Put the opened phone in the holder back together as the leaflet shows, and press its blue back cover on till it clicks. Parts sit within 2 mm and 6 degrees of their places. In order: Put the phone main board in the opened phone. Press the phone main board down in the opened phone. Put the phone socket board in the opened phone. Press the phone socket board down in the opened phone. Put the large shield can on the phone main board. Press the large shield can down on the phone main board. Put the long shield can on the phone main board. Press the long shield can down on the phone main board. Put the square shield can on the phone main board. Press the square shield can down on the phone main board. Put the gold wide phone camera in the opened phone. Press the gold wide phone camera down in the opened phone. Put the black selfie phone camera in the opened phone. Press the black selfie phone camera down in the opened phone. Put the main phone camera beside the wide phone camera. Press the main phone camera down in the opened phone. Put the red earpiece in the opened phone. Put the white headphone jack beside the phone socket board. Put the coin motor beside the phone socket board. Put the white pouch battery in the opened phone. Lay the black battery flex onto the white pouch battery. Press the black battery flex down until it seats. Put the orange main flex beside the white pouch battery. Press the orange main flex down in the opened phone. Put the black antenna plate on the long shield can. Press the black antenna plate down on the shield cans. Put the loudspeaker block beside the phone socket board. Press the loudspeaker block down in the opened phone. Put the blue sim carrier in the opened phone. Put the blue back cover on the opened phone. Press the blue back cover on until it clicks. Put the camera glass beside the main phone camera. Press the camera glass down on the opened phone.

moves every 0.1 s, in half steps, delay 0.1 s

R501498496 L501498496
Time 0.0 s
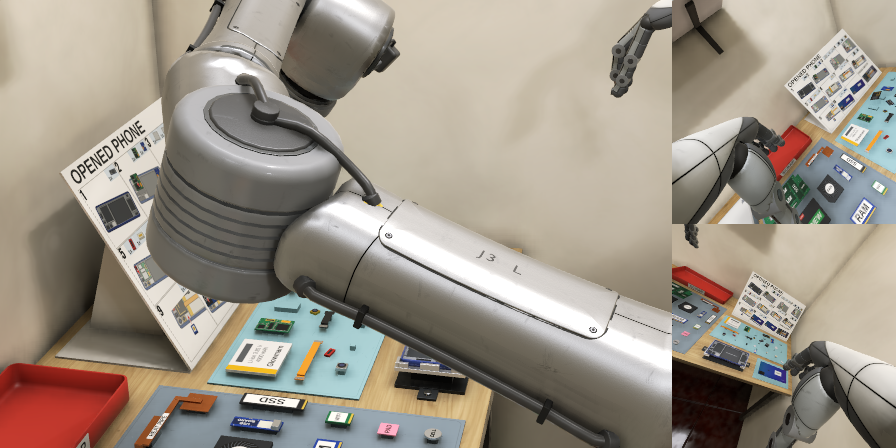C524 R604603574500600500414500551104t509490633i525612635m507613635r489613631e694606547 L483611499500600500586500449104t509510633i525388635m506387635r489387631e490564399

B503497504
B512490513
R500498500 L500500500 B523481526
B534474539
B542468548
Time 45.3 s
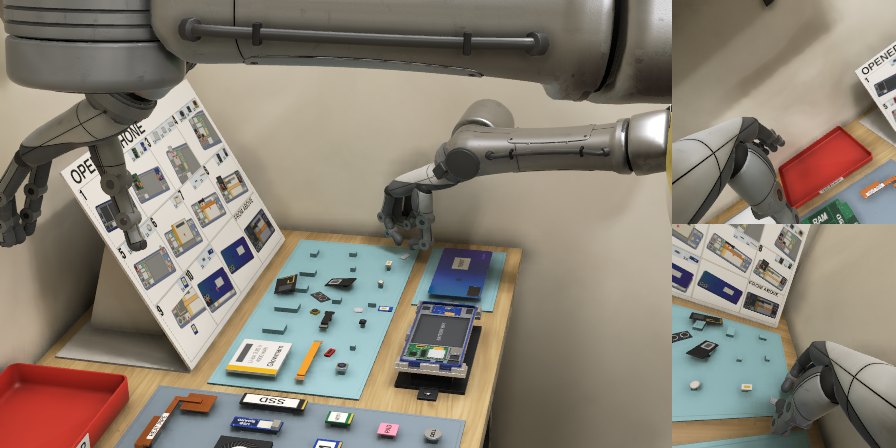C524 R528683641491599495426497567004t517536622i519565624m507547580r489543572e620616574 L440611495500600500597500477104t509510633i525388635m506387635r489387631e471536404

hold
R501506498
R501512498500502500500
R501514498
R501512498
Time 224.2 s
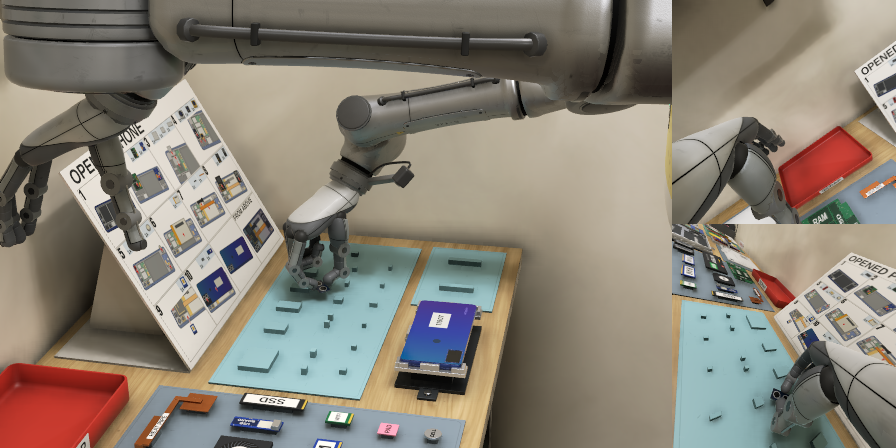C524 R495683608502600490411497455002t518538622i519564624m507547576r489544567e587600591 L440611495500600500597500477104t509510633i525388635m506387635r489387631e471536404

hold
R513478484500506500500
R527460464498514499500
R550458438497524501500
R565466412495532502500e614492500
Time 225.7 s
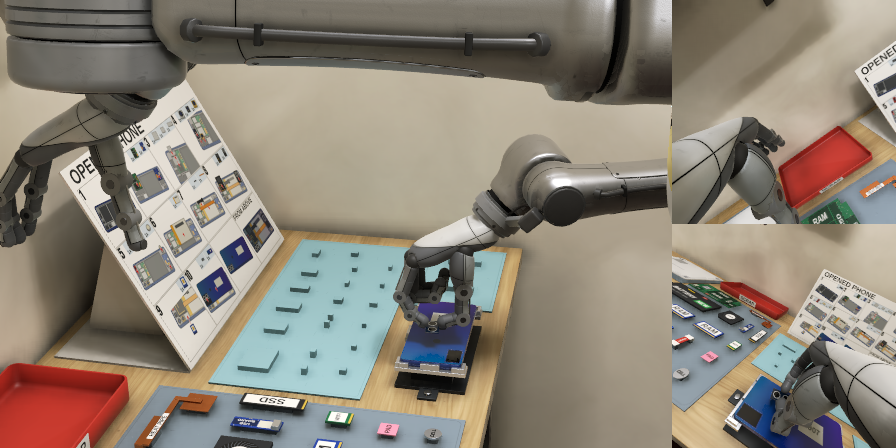C524 R534673553490598482402494521002t518538622i519564624m507547576r489544567e652619545 L440611495500600500597500477104t509510633i525388635m506387635r489387631e471537404

R517514475498510499500
R507512490
R503506499500500500500
hold
hold
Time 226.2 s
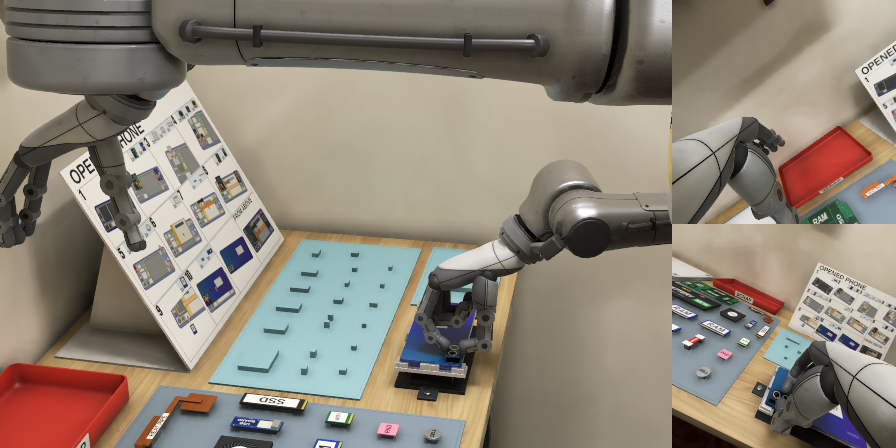C524 R537676548488598481404494528002t518538622i519564624m507547576r489544567e654621538 L440611495500600500597500477104t509510633i525388635m506387635r489387631e471537404

R502498496
hold
R502502496
R503504499499498502500
R503504499
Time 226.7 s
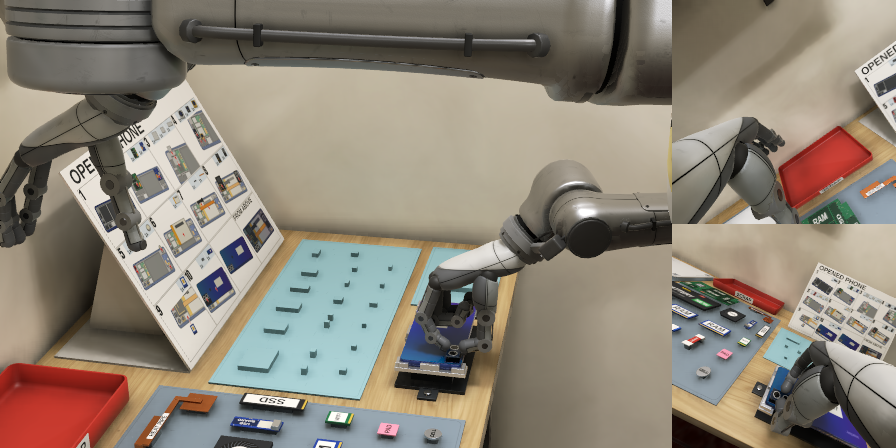C524 R537677548488598481404493528002t518538622i519564624m507547576r489544567e654620539 L440611495500600500597500477104t509510633i525388635m506387635r489387631e471537404

R501504498
hold
Rt500502500m500500499r500501499
R502498496t500501500i500499500r500501500
Rt500499500i500501500m500500501r500499500
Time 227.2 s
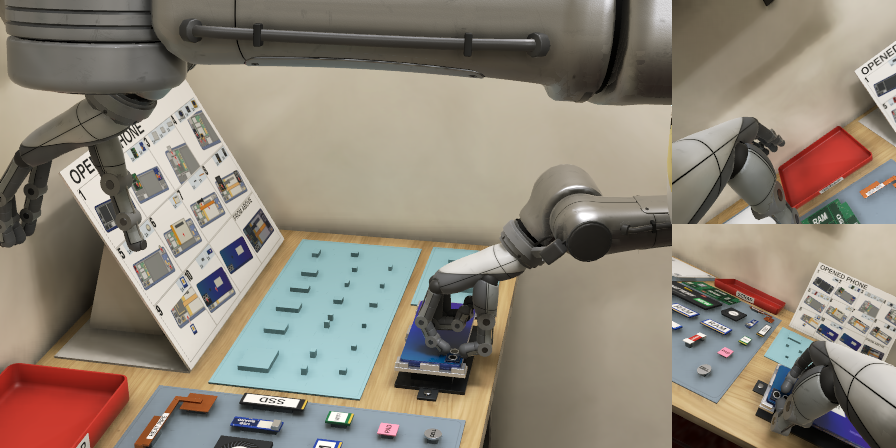C524 R537678548488597481404493527002t518538622i519564624m507547575r489544566e654620539 L440611495500600500597500477104t509510633i525388635m506387635r489387631e471537404

Rm500500501r500499501
Rt500498500i500502500
hold
Rt500498500
hold
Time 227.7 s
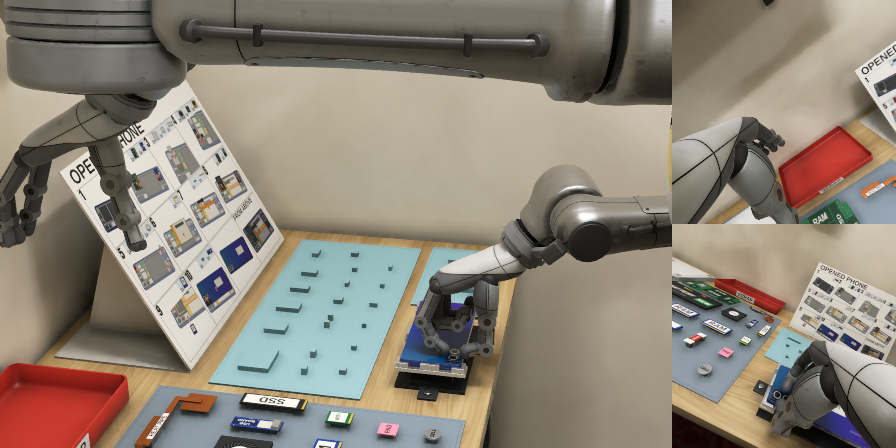C524 R538678548488597481404493527005t517536622i519566624m507547576r489543567e654620539 L440611495500600500597500477104t509510633i525388635m506387635r489387631e471537404

hold
R501494498i500501500m500500502r500500502
R501488498r500500503
R503484499m500500502r500500503
R503484499m500500502
R501488498m500500502r500500501
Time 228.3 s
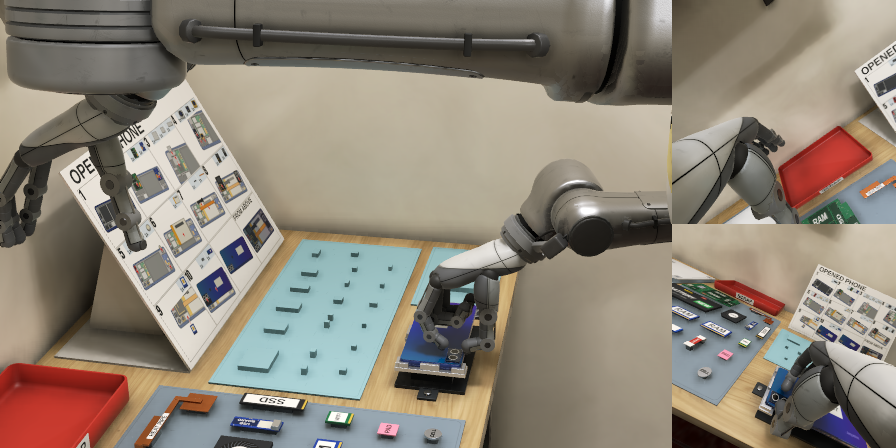C524 R538675548487597481404493527006t517535622i519567624m507547578r489543570e655620539 L440611495500600500597500477104t509510633i525388635m506387635r489387631e471537404

Rt500499500
hold
hold
R492500498514502503500t500498500i500502500
R482502500527504505500
R479502496532504507500
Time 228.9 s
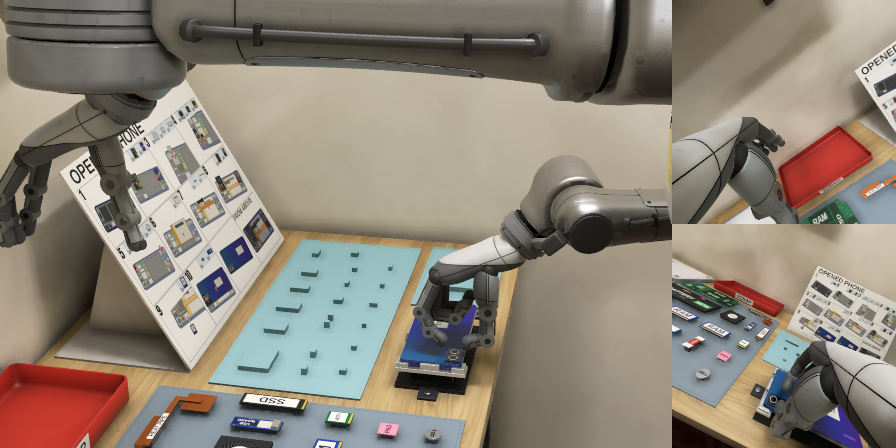C524 R536675549486598487404490527008t517534622i519568624m507547580r489543571e653623534 L440611495500600500597500477104t509510633i525388635m506387635r489387631e471537404

R482502495532504507500i499500500
R491506495521502504500
R497510496
R502518501
R502522501
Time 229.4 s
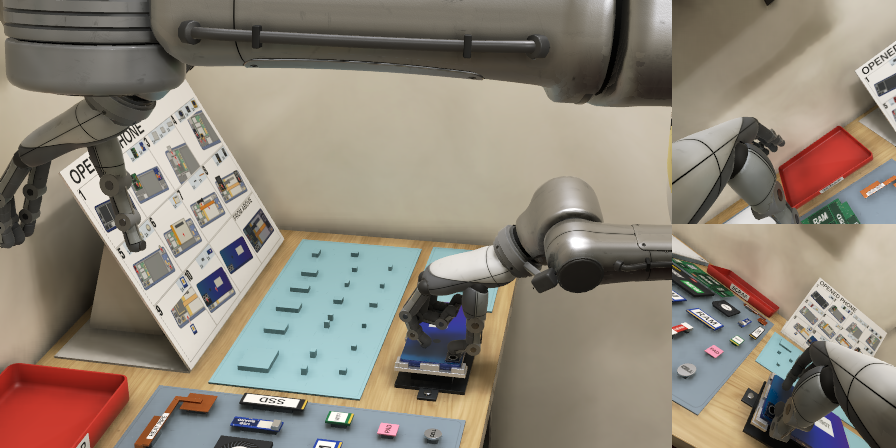C524 R533677549483598505405482527008t517533621i518569624m507547580r489543571e651627523 L440611495500600500597500477104t509510633i525388635m506387635r489387631e471536404

R503526499
R500528500t499498503
R500528500
hold
Rt499496505
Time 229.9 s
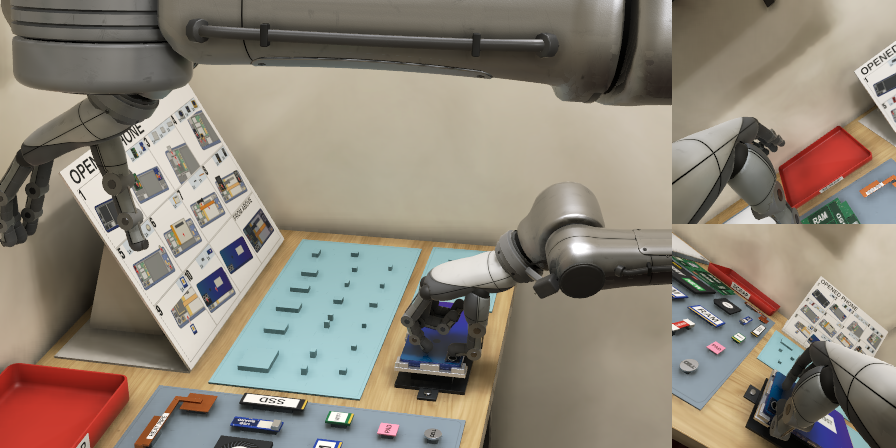C524 R533678549483598505405482527006t518535618i518569624m507547580r489543571e650627524 L441611494500600500597500477104t509510633i525388635m506387635r489387631e471537405

R497524501t499495506
R497512501
R498500499t498494507
R500488500t498494507
R502478501t499494505
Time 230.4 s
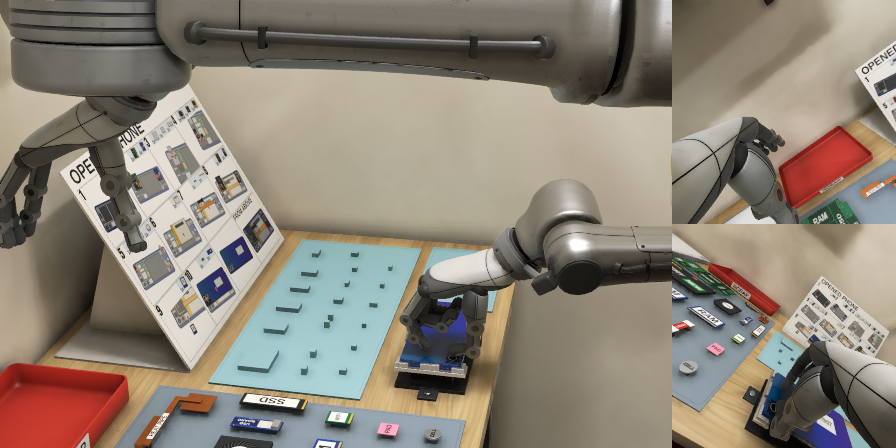C524 R533677549484599504405483526009t517533623i518569624m507547580r489543571e650627524 L440611495500600500597500477104t509510633i525388635m506387635r489387631e471537404

R504468500
R504464497501500503500t500500498
R504476497t501504496
hold
hold
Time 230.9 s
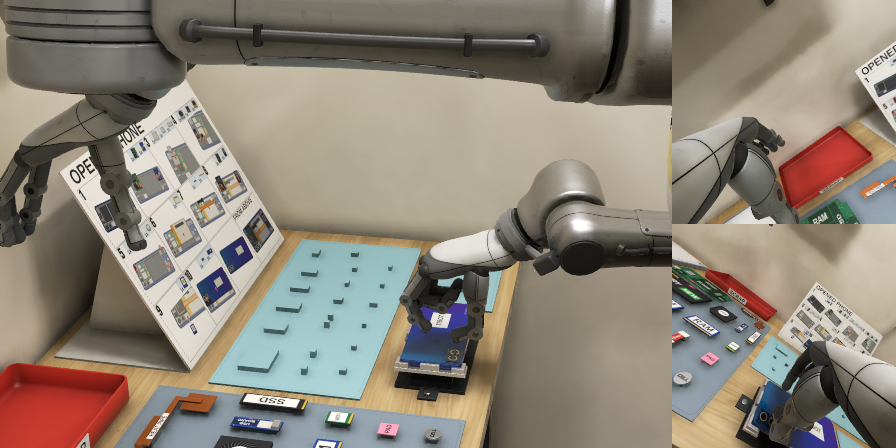C524 R533670549482598505405482527010t516532623i518569624m507547580r489543571e651626525 L440611495500600500597500477104t509510633i525388635m506387635r489387631e471536404

hold
R501518498
R501534498
R502532496
R502518496
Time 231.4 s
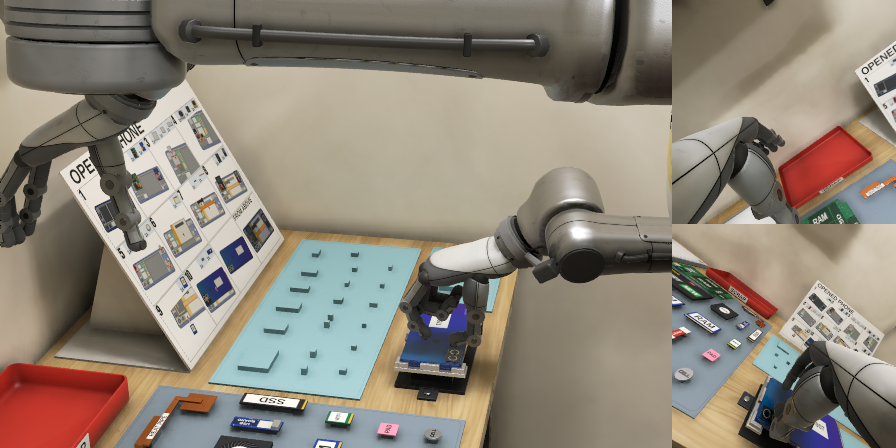C524 R533675549482598505405482527010t517532623i518569624m507547580r489543571e651626523 L440611495500600500597500477104t509510633i525388635m506387635r489387631e471537404

R501508498500496500500
R501502498500494500500
R501512498500494500500
R501524498
R501532498
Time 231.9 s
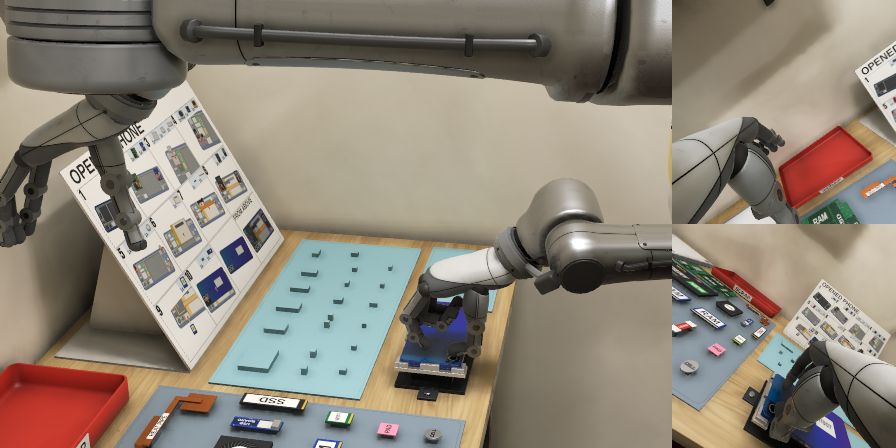C524 R533677549482598504404482523009t517533621i518569624m507547580r489543571e651626526 L440611495500600500597500477104t509510633i525388635m506387635r489387631e471536404

R500536500
R498534499
Rt499497505
Rt499496506
R496530500
